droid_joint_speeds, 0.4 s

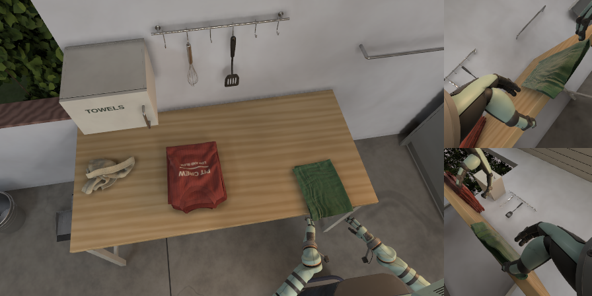R joints -5 18 -34 107 -66 -9 80, 411 -53 834, 68 35 -64, 57 30 77, 48, tips 12 9 105, 18 70 106, 3 70 105. L joints 6 43 -38 127 -3 -56 71, 420 162 870, 49 -12 -86, -84 21 -50, 59, tips 12 -3 105, 18 -75 106, 3 -75 106. Torso joints 281. Base. Camera 138 614 2335, 46 -7 -89, -14 -99 0

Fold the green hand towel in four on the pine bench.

[-0.12, -0.31, 0.12, -0.12, -0.51, -0.34, 0.44, 0.29, 0.000, -0.007, 0.000, 0.000, 0.012, 0.000, 0.000, 0.009, 0.000, -0.19, -0.67, -0.12, -0.49, -1.39, 0.30, 0.43, 0.24, 0.000, 0.000, 0.000, 0.000, -0.003, 0.000, 0.000, -0.002, 0.000, 0.000, 0.000, 0.000, 0.000]
